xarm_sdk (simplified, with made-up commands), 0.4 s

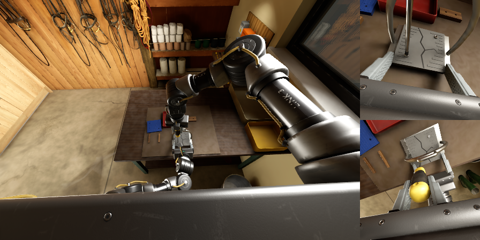R 473 -4 204, -1 0 -100, -14 -99 0, 32. L 458 -33 34, 82 1 -57, 1 -100 0, 101. Base. Head -2 55. Camera 120 -3 818, 57 -2 -82, -4 -100 0
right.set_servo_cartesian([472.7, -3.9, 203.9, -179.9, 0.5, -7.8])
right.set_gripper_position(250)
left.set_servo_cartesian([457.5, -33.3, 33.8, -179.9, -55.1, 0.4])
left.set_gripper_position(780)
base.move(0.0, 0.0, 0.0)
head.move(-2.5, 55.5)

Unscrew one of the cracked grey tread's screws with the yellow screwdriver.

right.set_servo_cartesian([471.4, -5.2, 200.8, -179.6, -0.1, 46.8])
right.set_gripper_position(3)
left.set_servo_cartesian([457.7, -33.9, 33.9, -179.9, -55.2, 0.3])
left.set_gripper_position(705)
